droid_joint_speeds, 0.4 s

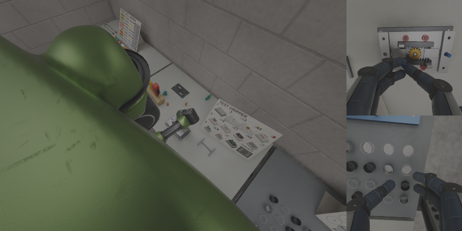R joints 78 18 89 41 -102 103, 250 -690 183, 0 0 -100, -99 -17 0, 30, tips 0 -24 146, 12 23 146, -12 23 146. L joints -7 -20 119 -38 -99 -96, 330 248 112, -4 -4 -100, 11 99 -5, 0, tips 0 8 145, 12 -9 147, -12 -4 145. Torso joints 766. Base. Camera 72 44 930, 29 33 -90, 75 -66 0

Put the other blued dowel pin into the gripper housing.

[0.00, 0.00, 0.00, 0.00, 0.00, 0.00, 0.76, 0.000, 0.000, 0.000, 0.000, 0.000, 0.000, 0.000, 0.000, 0.000, -0.31, 0.02, -0.18, 0.02, 0.01, 0.27, 1.00, 0.000, 0.000, 0.000, 0.000, 0.000, 0.000, 0.000, 0.000, 0.000, 0.000, 0.000, 0.000, 0.000]
